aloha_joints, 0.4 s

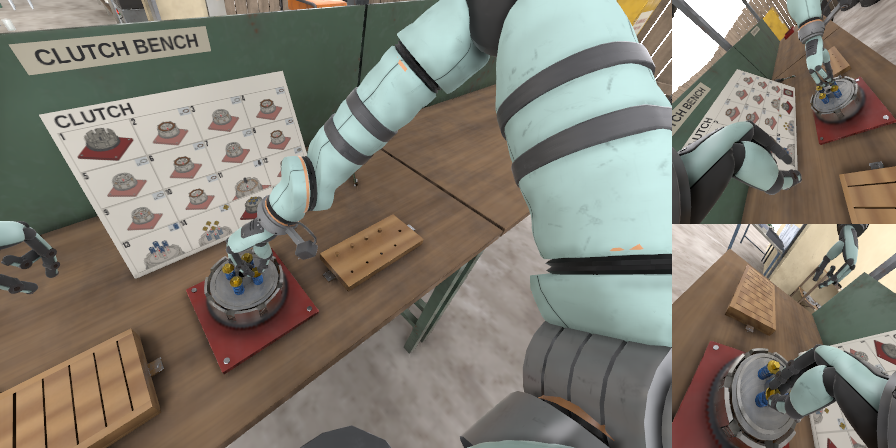R joints 127 49 -138 116 4 2 108, 441 -77 127, 0 0 -100, 42 91 0, 5, tips 11 28 104, 20 43 105, 5 48 106. L joints 64 70 -41 113 111 -78 26, 477 176 221, 0 -1 -100, -61 79 -1, 5, tips 13 -27 105, 13 -52 106, 6 -37 62. Torso joints 271. Base. Head -29 41. Camera 117 -41 551, 60 -37 -71, -48 -87 5
[1.114, 1.215, -0.724, 1.974, 1.939, -1.366, 0.453, 0.06, 0.013, -0.027, 0.105, 0.013, -0.052, 0.106, 0.006, -0.037, 0.062, 2.217, 0.849, -2.406, 2.019, 0.075, 0.034, 1.881, 0.07, 0.011, 0.028, 0.104, 0.020, 0.043, 0.105, 0.005, 0.048, 0.106, 0.271, 0.000, 0.000, 0.000, -0.509, 0.708]

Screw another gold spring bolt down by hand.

[1.114, 1.214, -0.724, 1.973, 1.938, -1.366, 0.452, 0.06, 0.013, -0.028, 0.105, 0.013, -0.052, 0.106, 0.005, -0.037, 0.062, 2.280, 0.703, -2.336, 2.194, 0.957, -0.797, 2.385, 0.00, 0.015, 0.047, 0.097, 0.018, 0.035, 0.102, 0.005, 0.036, 0.100, 0.271, 0.000, 0.000, 0.000, -0.509, 0.708]
